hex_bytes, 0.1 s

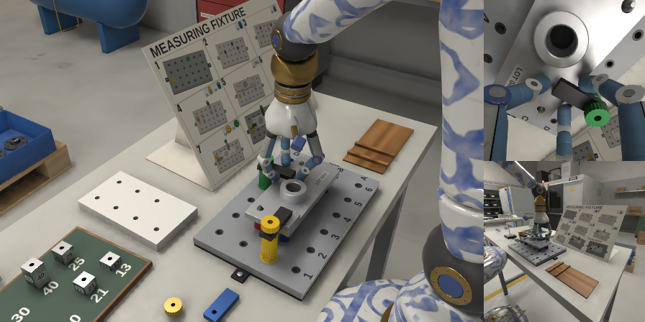R 79 515 668, 0 100 -1, -89 0 47, 37, tips 0 -26 147, 23 13 147, -23 13 147. Base. Camera 593, 0 60 80, 100 1 0

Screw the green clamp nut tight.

8018007BB800800800BDD800800800800800800800800800800800800
